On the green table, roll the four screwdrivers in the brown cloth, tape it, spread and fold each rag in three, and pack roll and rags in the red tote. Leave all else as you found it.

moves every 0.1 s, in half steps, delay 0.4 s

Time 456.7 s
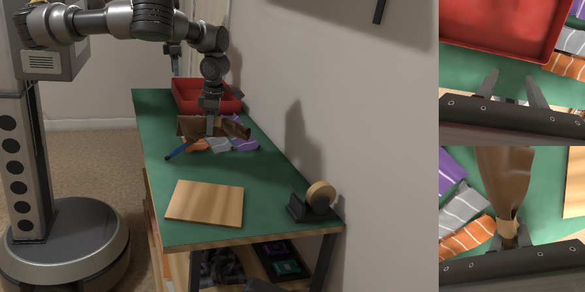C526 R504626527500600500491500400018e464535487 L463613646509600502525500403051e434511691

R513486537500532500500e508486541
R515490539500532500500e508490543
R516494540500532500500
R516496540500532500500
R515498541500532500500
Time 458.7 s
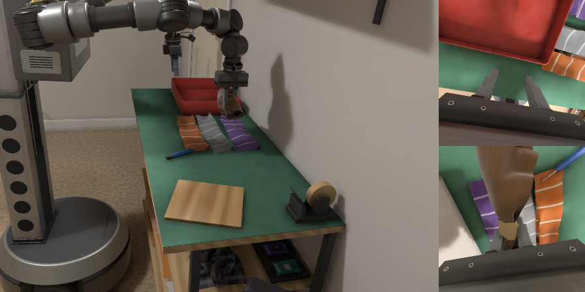C526 R520619569500600500404500473018e469536536 L462613646509600502525500403051e434511691

R510500535500532500500e479526566
R512498536501532498500e481526557
R511498533501530498500e487510534
R506498521500518500500e491498516
R502498507500506500500
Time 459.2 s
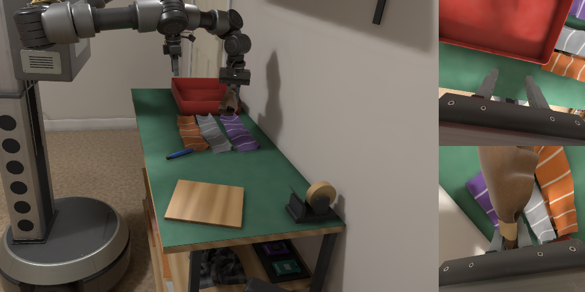C526 R523619578500600499400500503018e466541552 L463613646509600502525500403051e434511691

hold
hold
hold
hold
hold
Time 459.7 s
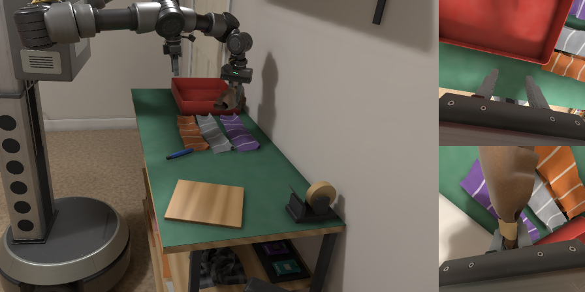C526 R525619585500600500403500523018e462544561 L463613646509600502525500403051e434511691

R498500499
B500500503
B500500506
B500500508
B500500510
B500500513
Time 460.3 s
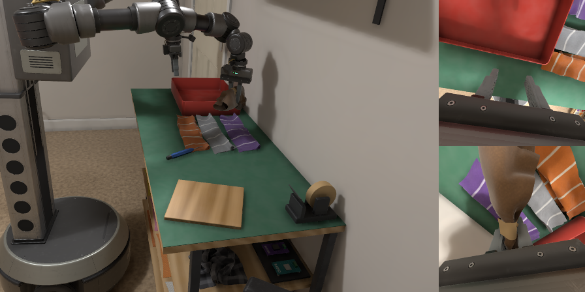C526 R524619585500600500403500523018e462544561 L463613646509600502525500403051e434511691

B500500514
B500500515
B500500516
B500500517
B500500517
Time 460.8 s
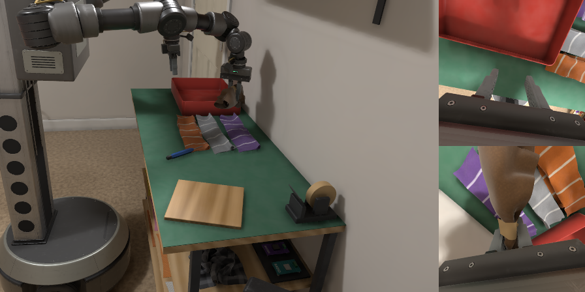C526 R524619592500600500402500519018e463544564 L460613650509600503529500404051e430511694

B500500516
B500500515
B500500515
B500500513
B500500511
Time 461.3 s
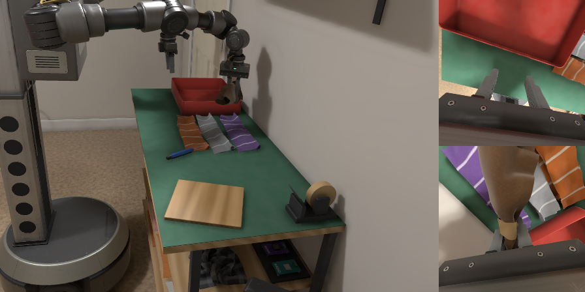C526 R523619602500600500401500513018e464544571 L456613656508600503535500406051e423511698

B500500509
B500500506
B500500503
B500500502
B500500502
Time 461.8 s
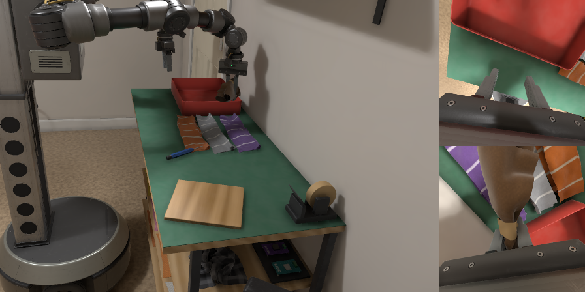C526 R522619611500600500400500508018e465544577 L452613662508600504539500408051e417511702

B500500504
B500500507
B500500510
B500500511
B500500513
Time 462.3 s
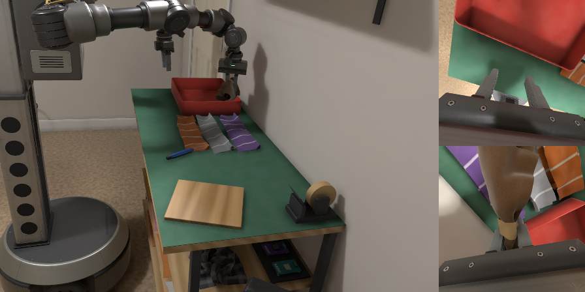C526 R522619613500600500400500507018e465544579 L451613663508600504540500409051e415511703

B500500515
B500500516
B500500516
B500500516
B500500517
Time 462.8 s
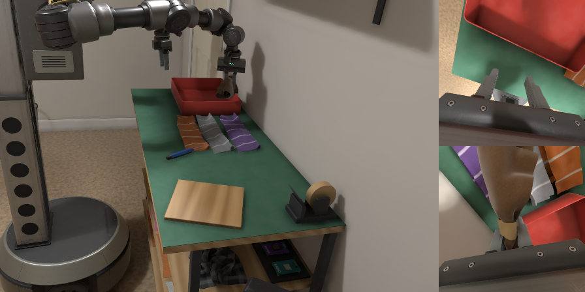C526 R520619620500600500400500503018e465544583 L448613667508600504544500410051e411511705

B500500516
B500500515
B500500513
B500500512
B500500509
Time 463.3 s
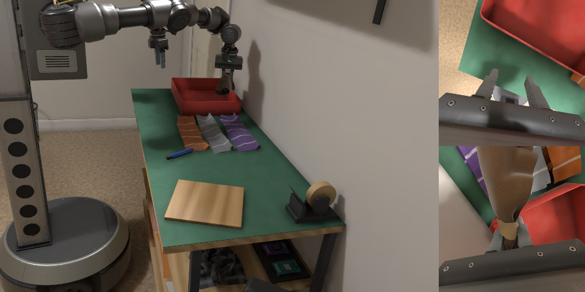C526 R518619629500600500400500497018e464544590 L443613672508600504549500413051e403511709

B500500507
B500500505
hold
B500500501
B500500503
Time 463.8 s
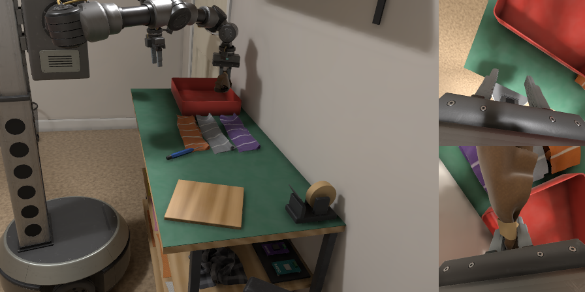C526 R515619638500600500400500492018e464544595 L438613677508600505553500415051e397511711

B500500506
B500500509
B500500511
B500500513
B500500515
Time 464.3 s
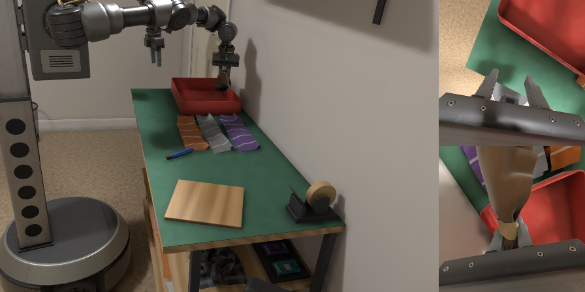C526 R515619640500600500400500491018e464544597 L437613678508600505555500416051e396511712

B500500516
B500500517
B500500517
B500500517
B500500515
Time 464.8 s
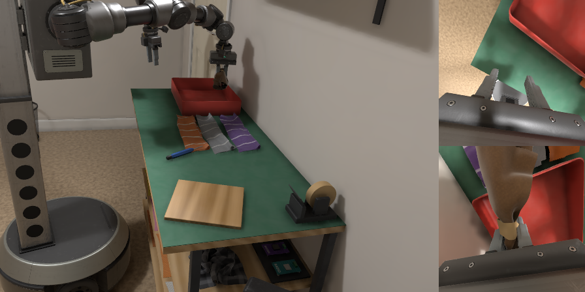C526 R512619648500600500401500486018e463544602 L432613682507600505558500419051e390511714

B500500514
B500500513
B500500511
B500500509
B500500506
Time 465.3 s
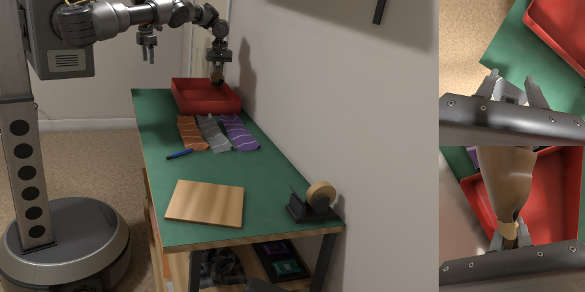C526 R508619658500600500402500480018e462544609 L426613687507600506563500423051e382511716

B500500503
hold
hold
hold
hold
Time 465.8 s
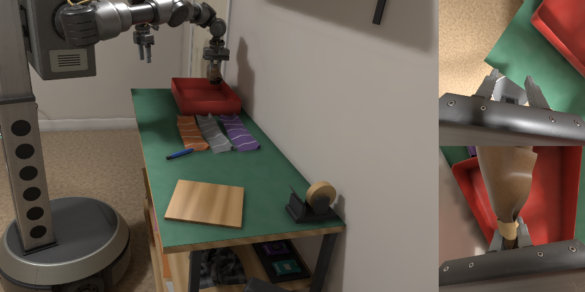C526 R505619663500600500403500477018e461544613 L422613689507600506566500425051e376511717

hold
hold
hold
hold
hold
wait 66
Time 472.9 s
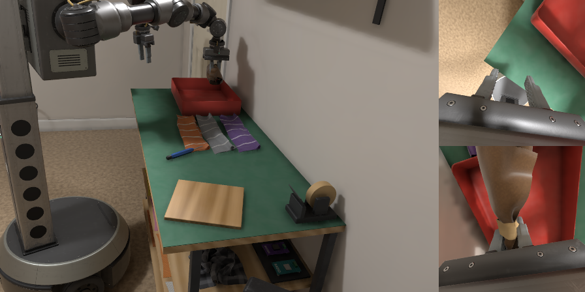C526 R505619663500600500403500477018e461544613 L423613689507600506566500425051e376511717

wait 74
R501522508504498485500
R501542517506498474500
R499546520504498480500
R497546519502498491500
R498546514
R499548510
R500546506
